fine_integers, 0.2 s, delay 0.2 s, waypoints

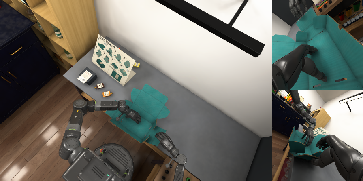R 430 -173 115, 15 60 -78, 19 76 62, 48, tips 15 15 124, 21 77 125, 4 78 125, -12 78 122, -28 81 109. L 445 87 15, 1 -2 -100, -19 98 -2, 96, tips 15 12 123, 22 -106 124, 3 -107 125, -13 -107 122, -28 -103 103. Base. Camera 147 -43 1374, 36 18 -91, 61 -79 8
43014,-17269,11513,3539,28703,9968,4802,1491,1451,12432,2092,7743,12517,419,7763,12522,-1225,7847,12166,-2774,8066,10902,44474,8665,1521,-2973,31191,-294,9600,1543,1233,12300,2153,-10566,12420,262,-10748,12470,-1251,-10688,12155,-2788,-10311,10294,0,0,0

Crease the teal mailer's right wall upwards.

43296,-10415,15667,3417,28733,10015,4540,1485,1777,12433,2088,7775,12489,421,7782,12526,-1227,7829,12163,-2769,8051,10903,44130,8746,1059,-2773,31293,66,9522,1446,1233,12300,2102,-10561,12425,586,-10650,12562,-1246,-10686,12158,-2814,-10435,10198,13,-3,0
